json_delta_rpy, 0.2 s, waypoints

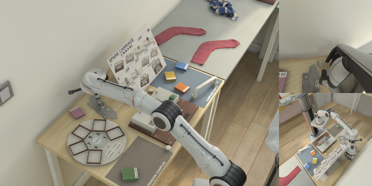R 744 -493 41, -12 -26 -96, 35 -92 21, 18, tips 24 39 155, 24 95 157, 9 62 105, -14 57 94, -30 55 84. Base. Camera 277 847 1391, 12 -71 -70, -98 -19 1

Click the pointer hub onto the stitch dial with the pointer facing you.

{"arm": {"position": {"x": 1.2, "y": -1.9, "z": -1.2}, "rotation": {"roll": 0.8, "pitch": -0.2, "yaw": 0.5}, "thumb": {"thumb_x": 0.0, "thumb_y": -0.4, "thumb_z": 0.0}, "index": {"index_x": -0.1, "index_y": -0.1, "index_z": 0.0}, "middle": {"middle_x": -0.8, "middle_y": 0.2, "middle_z": -0.2}, "ring": {"ring_x": -0.1, "ring_y": 0.2, "ring_z": 0.0}, "little": {"little_x": -0.4, "little_y": 0.0, "little_z": 0.1}}, "base": {"forward": -0.1, "left": -0.2, "turn_left": 0.0}}
